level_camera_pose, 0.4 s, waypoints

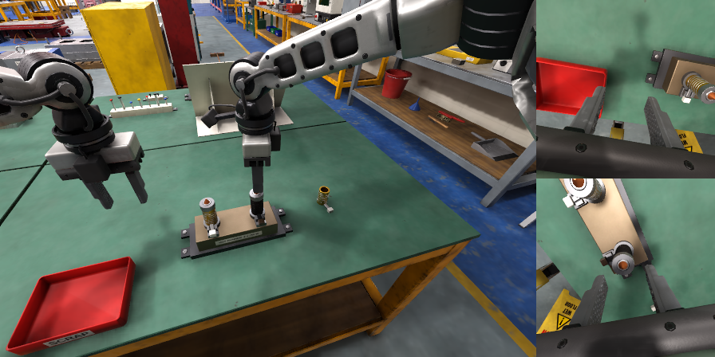R -23 321 375, 0 100 0, -7 0 100, 48. L -265 304 298, 0 100 0, 97 0 23, 50. Base. Camera 1287, 0 65 76, 100 0 0
R494580344500600500493500600048 L434576325500600500597500523050 B500500500

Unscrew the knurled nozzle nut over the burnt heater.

R493590343500600500493500600048
